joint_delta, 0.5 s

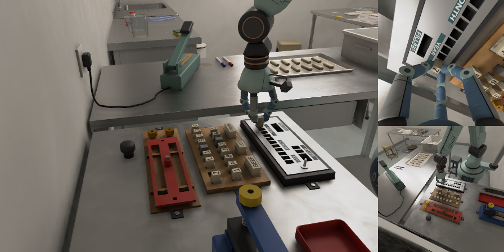R joints 29 21 121 -3 35 -32, 327 -214 47, -8 -5 -100, 99 9 -9, 11, tips 0 -26 150, 6 4 144, -7 4 145. Torso joints 289. Base. Camera 560 527 420, -6 -89 -46, -100 8 -3

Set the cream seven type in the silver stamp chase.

R498516504498480503489t500507497i495494496m503497497
